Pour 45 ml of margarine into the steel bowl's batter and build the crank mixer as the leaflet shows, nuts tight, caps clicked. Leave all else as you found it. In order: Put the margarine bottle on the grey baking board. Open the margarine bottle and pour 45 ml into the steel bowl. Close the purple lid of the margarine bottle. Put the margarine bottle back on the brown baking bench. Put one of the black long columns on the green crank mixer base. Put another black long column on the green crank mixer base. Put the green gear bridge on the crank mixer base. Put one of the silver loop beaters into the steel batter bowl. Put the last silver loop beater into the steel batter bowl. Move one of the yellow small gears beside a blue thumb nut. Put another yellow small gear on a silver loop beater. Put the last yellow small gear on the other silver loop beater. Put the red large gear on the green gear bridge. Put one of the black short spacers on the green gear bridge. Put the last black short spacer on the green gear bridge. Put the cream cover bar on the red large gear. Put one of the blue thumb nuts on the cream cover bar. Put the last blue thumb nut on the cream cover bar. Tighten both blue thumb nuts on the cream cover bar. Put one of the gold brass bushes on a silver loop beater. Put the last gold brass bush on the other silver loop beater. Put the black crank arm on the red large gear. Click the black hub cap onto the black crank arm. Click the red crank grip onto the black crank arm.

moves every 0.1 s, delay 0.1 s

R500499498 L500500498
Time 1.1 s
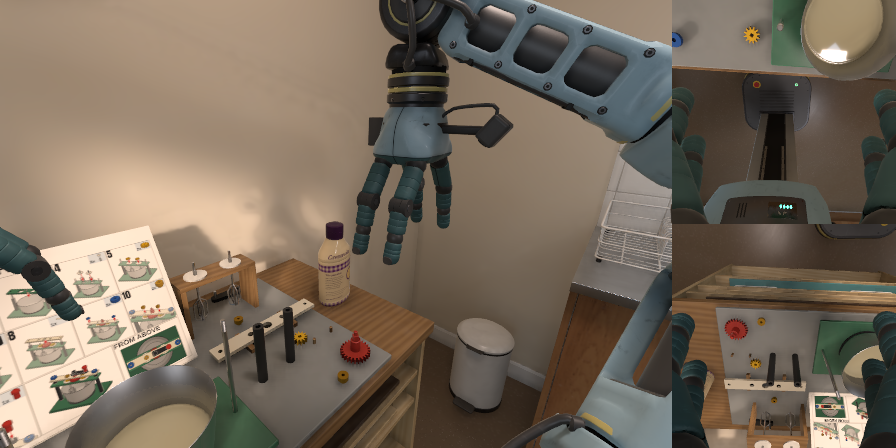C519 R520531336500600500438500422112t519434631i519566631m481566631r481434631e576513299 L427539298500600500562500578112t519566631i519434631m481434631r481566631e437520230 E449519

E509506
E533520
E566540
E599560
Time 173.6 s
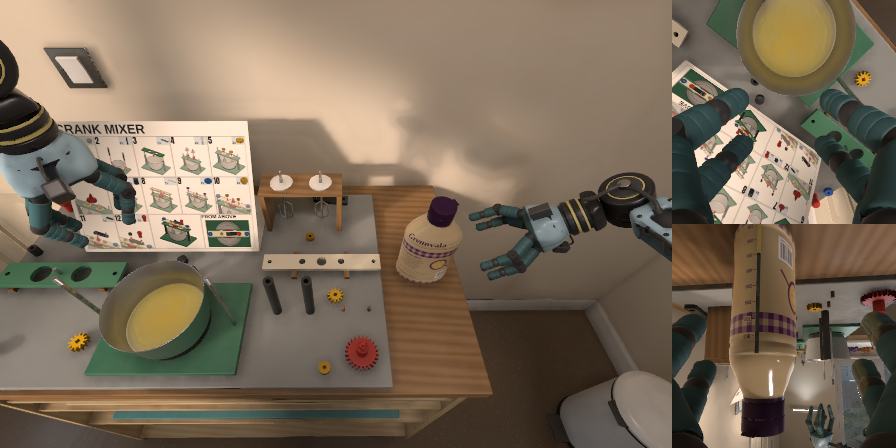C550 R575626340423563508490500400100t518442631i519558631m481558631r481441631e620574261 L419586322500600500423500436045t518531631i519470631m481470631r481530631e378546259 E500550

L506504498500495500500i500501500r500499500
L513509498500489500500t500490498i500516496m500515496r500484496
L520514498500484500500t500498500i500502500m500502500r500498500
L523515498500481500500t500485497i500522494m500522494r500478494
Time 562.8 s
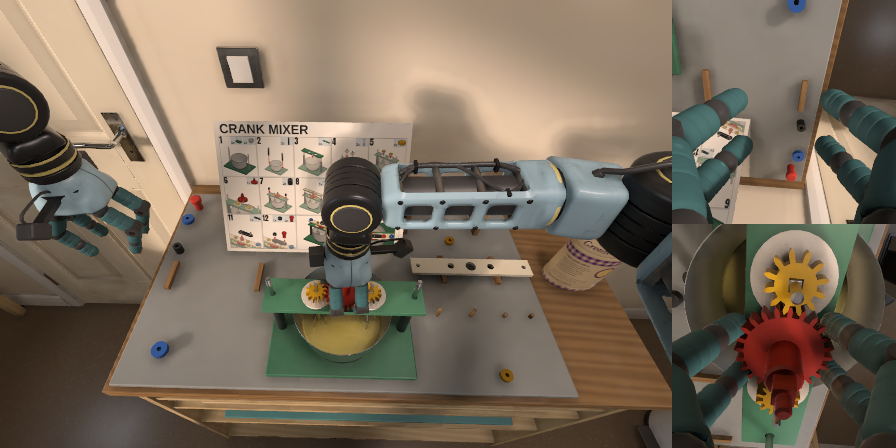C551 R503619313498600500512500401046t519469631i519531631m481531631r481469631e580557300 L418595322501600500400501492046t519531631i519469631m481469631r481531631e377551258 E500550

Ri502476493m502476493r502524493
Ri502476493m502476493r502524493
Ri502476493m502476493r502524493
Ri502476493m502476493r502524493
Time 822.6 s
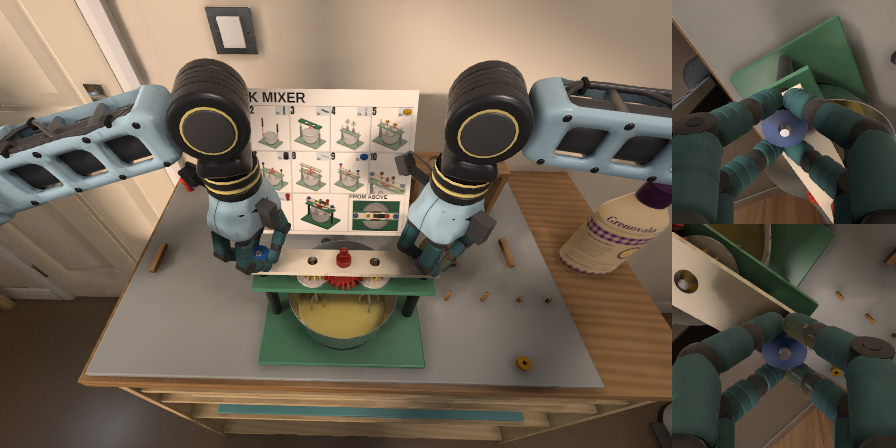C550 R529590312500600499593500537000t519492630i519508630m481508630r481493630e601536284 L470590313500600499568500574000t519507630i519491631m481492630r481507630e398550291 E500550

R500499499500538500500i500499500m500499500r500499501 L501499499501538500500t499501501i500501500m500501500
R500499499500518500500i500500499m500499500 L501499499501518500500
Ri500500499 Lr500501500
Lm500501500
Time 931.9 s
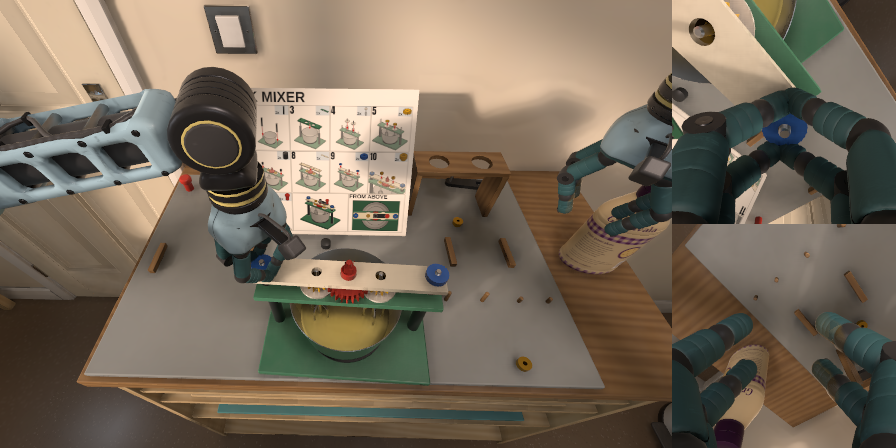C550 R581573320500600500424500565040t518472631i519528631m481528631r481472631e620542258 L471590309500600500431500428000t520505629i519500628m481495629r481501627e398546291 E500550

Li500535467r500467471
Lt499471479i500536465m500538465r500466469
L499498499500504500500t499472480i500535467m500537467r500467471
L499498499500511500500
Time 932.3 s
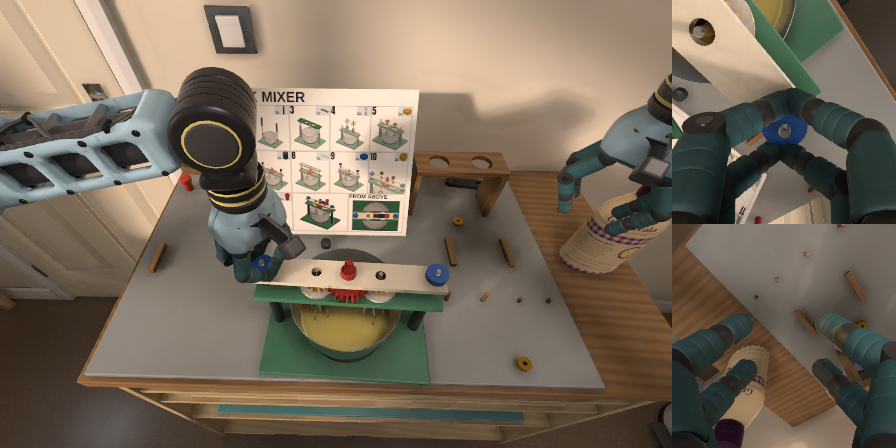C550 R581573320500600500424500565040t518472631i519528631m481528631r481472631e620542258 L471590309500600500431500428000t520505629i519499628m481496629r481501627e398546291 E500550

L499498499500518500500t498470478i500537463m500538463r500465467
L499498498500522500500t498468474i500540456m500540456r500462460
L500498499500523500500t498467471i500544447m500542450r500459452e502498501
L500498499500523500500t498467469i500546441m500543446r500458447
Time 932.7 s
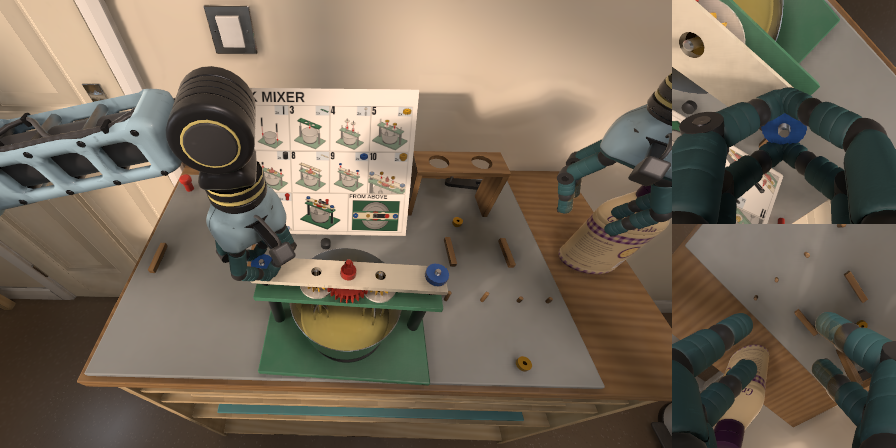C550 R581573320500600500424500565040t518472631i519528631m481528631r481472631e619542258 L471590309500600500415500447000t520500627i519495630m481498628r481503628e398546291 E500550

L500499499500519500500t498469471
Li500547439m500541447r500455445
Lt497470473m500540448
Lr500454444
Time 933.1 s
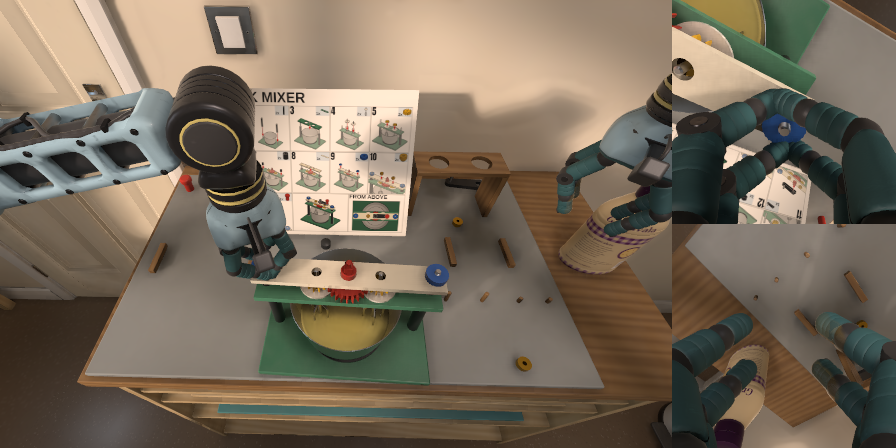C550 R581573320500600500424500565040t518472631i519528631m481528631r481472631e620542258 L471590310500600500408500461000t521499626i519493631m481500627r481506629e398546291 E500550

hold
Lt498471473i500549438
hold
Lm500539450r500454443
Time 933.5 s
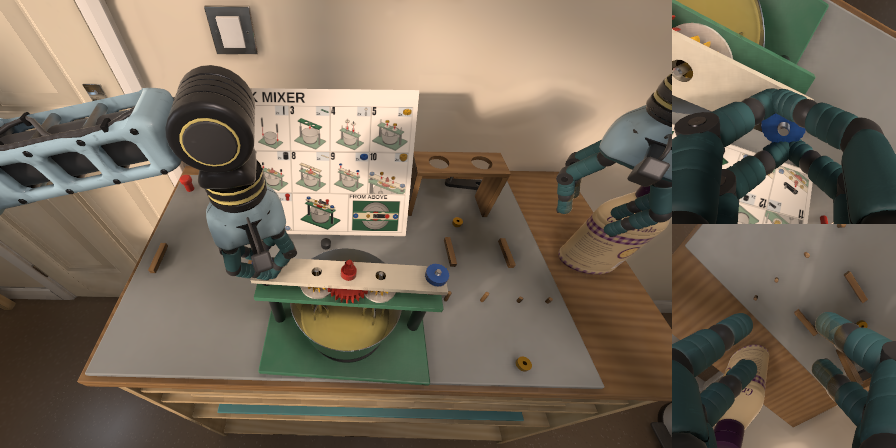C550 R581573320500600500424500565040t518472631i519528631m481528631r481472631e620542258 L471590310500600500408500461000t520499626i519492631m481502625r481507630e398546291 E500550

Lm500538453
hold
Lr500453442
hold
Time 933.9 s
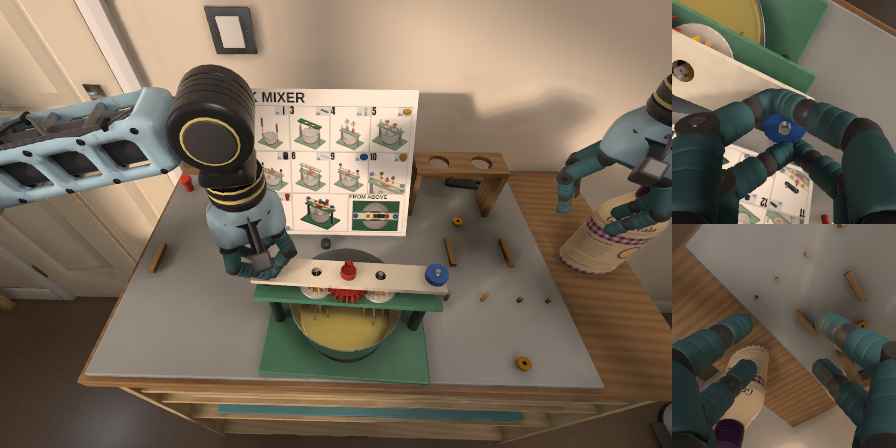C550 R581573320500600500424500565040t518472631i519528631m481528631r481472631e620542258 L471590310500600500408500462000t520499626i519492631m481502625r481507630e398546291 E500550

Lr500453441
hold
hold
hold
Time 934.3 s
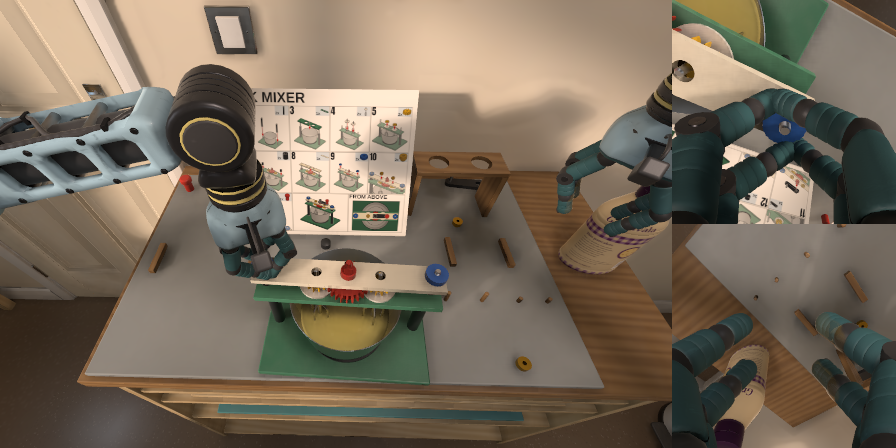C550 R581573320500600500424500565040t518472631i519528631m481528631r481472631e620542258 L471590310500600500408500462000t520499626i519492631m481502625r481508631e398546291 E500550

hold
Lt498472474i500548439m500537454
hold
hold
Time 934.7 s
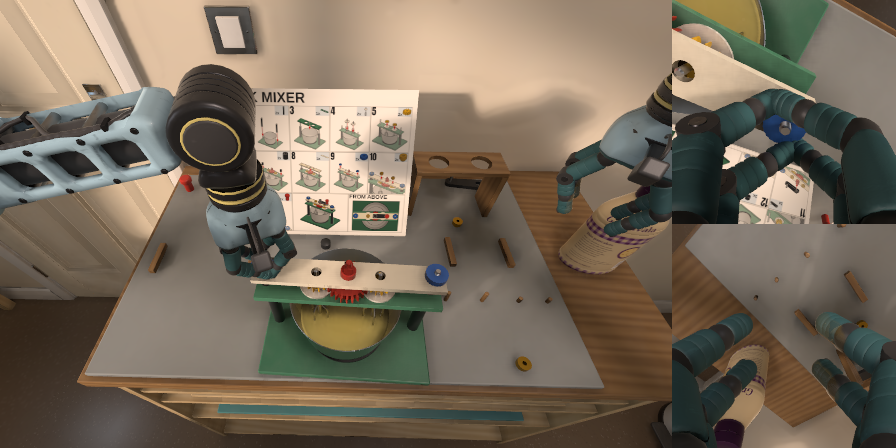C550 R581573320500600500424500565040t518472631i519528631m481528631r481472631e619542258 L471590310500600500408500462000t520498625i519493631m481503625r481507630e398546291 E500550

hold
L499501498500500500500i500549438
hold
Li500548439r500452440
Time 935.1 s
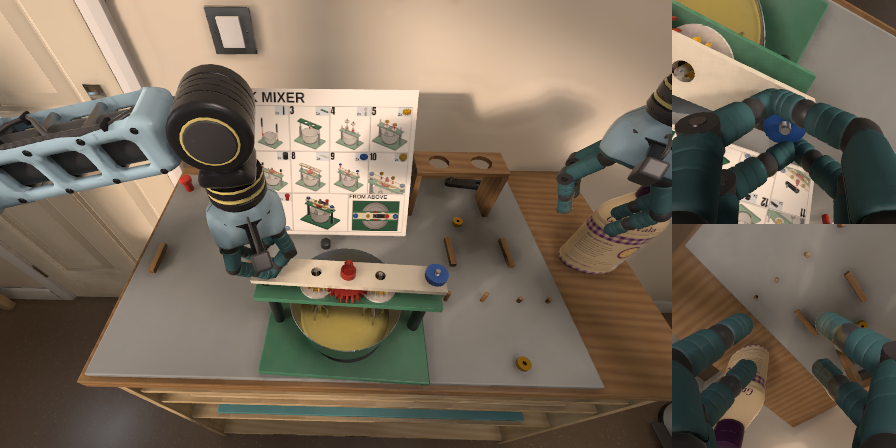C550 R581573320500600500424500565040t518472631i519528631m481528631r481472631e619542258 L471590310500600500407500462000t520498625i519494630m481503625r481508631e398546291 E500550

hold
Lr500453442
hold
hold
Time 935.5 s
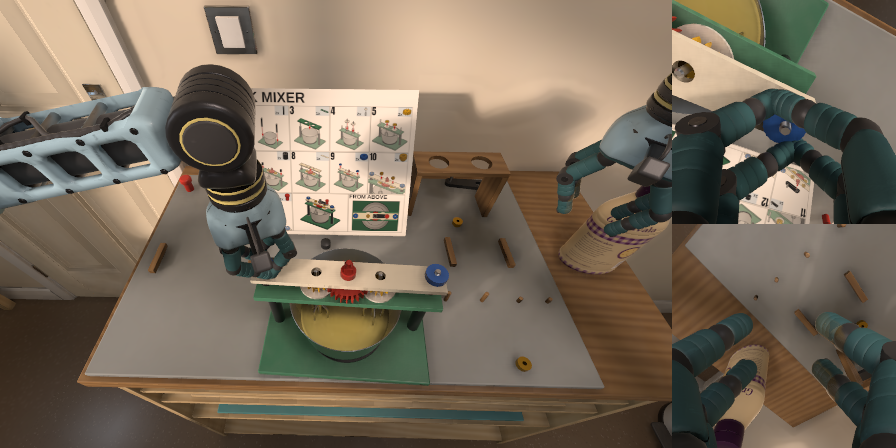C550 R581573320500600500424500565040t518472631i519528631m481528631r481472631e619542258 L471590310500600500407500462000t520498625i519493631m481503625r481507630e398546291 E500550

Li500549438
Lr500452441
Li500548439
Lr500452440
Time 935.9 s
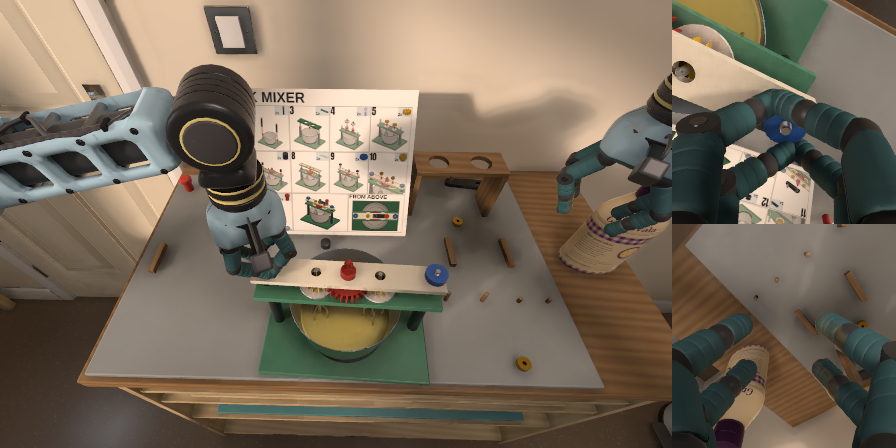C550 R581573320500600500424500565040t518472631i519528631m481528631r481472631e619542258 L471590310500600500407500462000t520498625i519493630m481503625r481508631e398546291 E500550

hold
Lr500453442
hold
Li500549438
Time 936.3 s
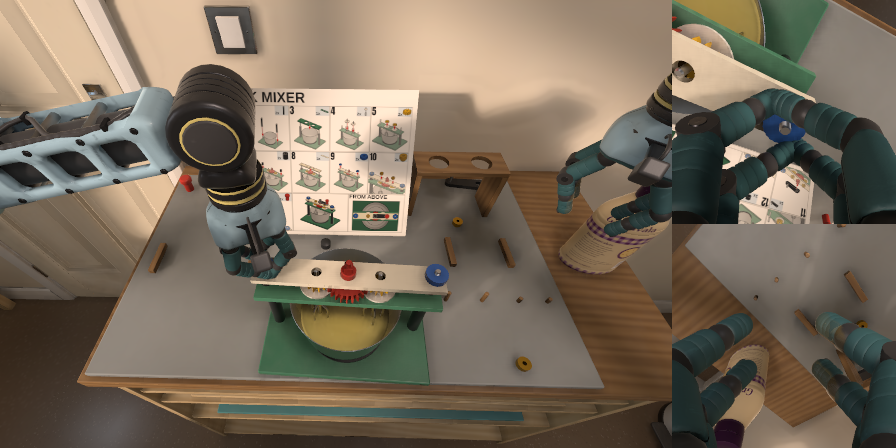C550 R581573320500600500424500565040t518472631i519528631m481528631r481472631e619542258 L471590310500600500407500462000t520498625i519493631m481503625r481507630e398546291 E500550

Lr500453441
Li500548439
hold
Lr500452440
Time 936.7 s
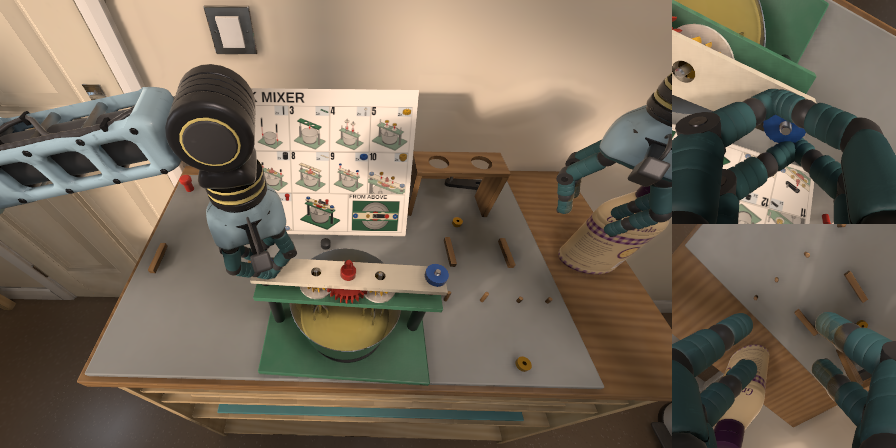C550 R581573320500600500424500565040t518472631i519528631m481528631r481472631e619542258 L471590310500600500407500462000t520498625i519493630m481503625r481508631e398546291 E500550

hold
Li500549438r500453441
hold
hold
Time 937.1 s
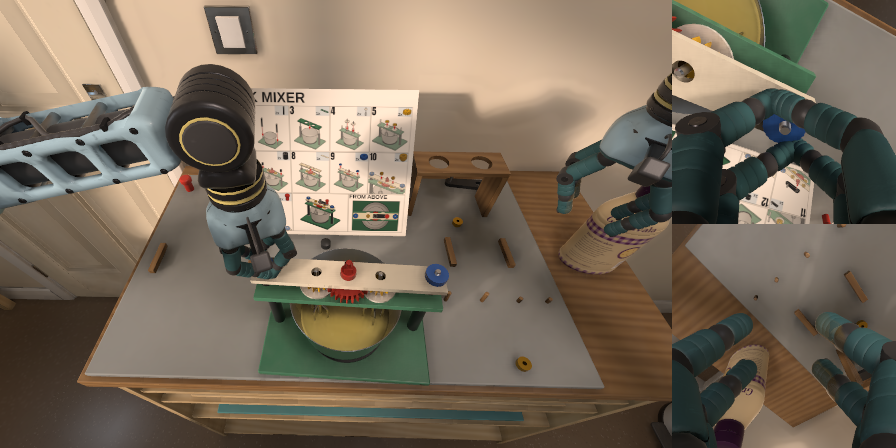C550 R581573320500600500424500565040t518472631i519528631m481528631r481472631e619542258 L471590310500600500407500462000t520498625i519494630m481503625r481508630e398546291 E500550

Li500548439
hold
hold
Lr500452440
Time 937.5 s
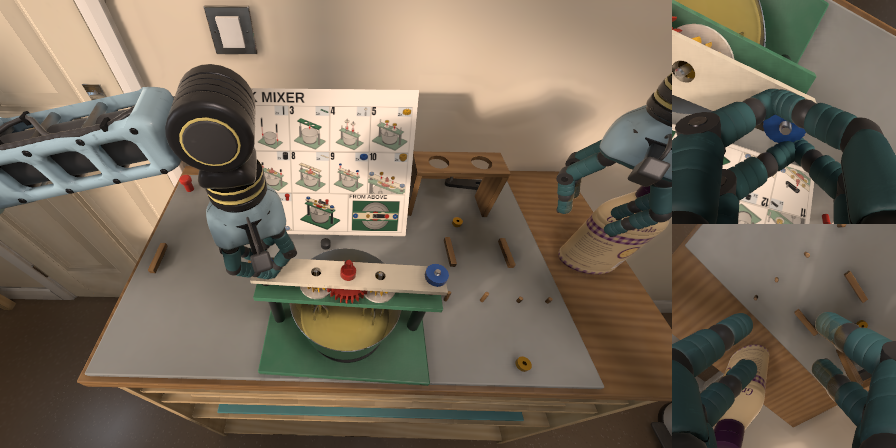C550 R581573320500600500424500565040t518472631i519528631m481528631r481472631e619542258 L471590310500600500407500462000t520498625i519493631m481503625r481508631e398546291 E500550

Li500549438
Lr500453441
Li500548439
hold
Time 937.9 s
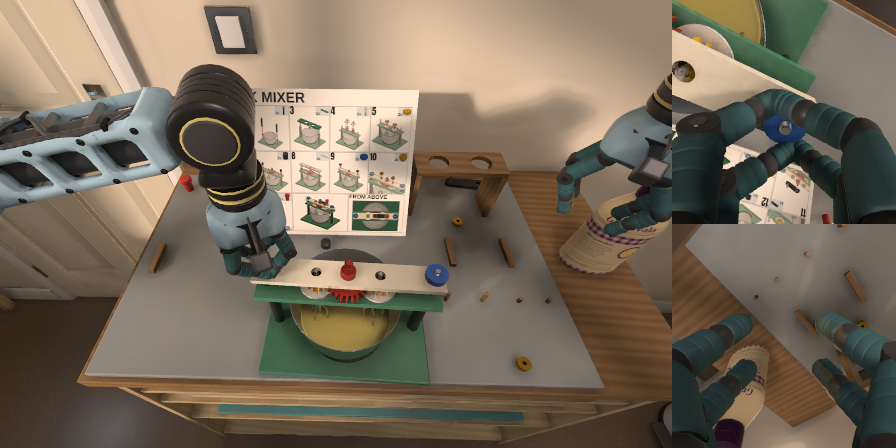C550 R581573320500600500424500565040t518472631i519528631m481528631r481472631e619542258 L471590310500600500407500462000t520498625i519493630m481503625r481507630e398546291 E500550

hold
hold
hold
Li500549438r500452440
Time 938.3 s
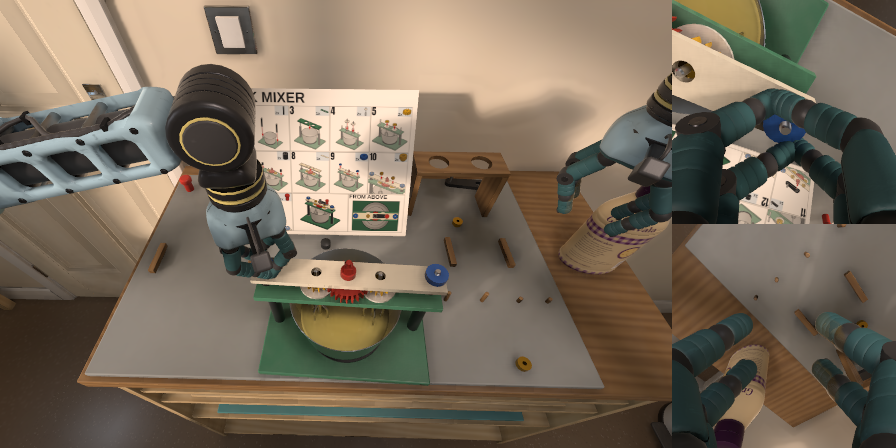C550 R581573320500600500424500565040t518472631i519528631m481528631r481472631e619542258 L471590310500600500407500462000t520498625i519493631m481503625r481508631e398546291 E500550

hold
Li500548439
Lr500453442
hold
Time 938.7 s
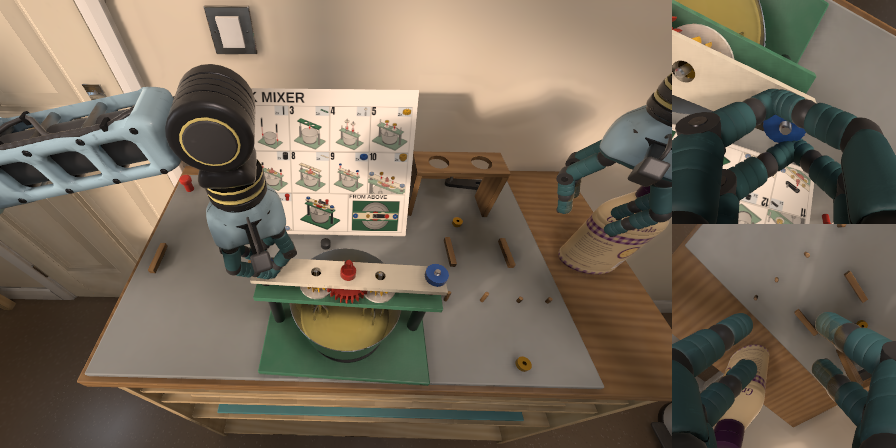C550 R581573320500600500424500565040t518472631i519528631m481528631r481472631e619542258 L471590310500600500407500462000t520498625i519493631m481503625r481507630e398546291 E500550

Lr500453441
Li500549438
hold
Li500548439
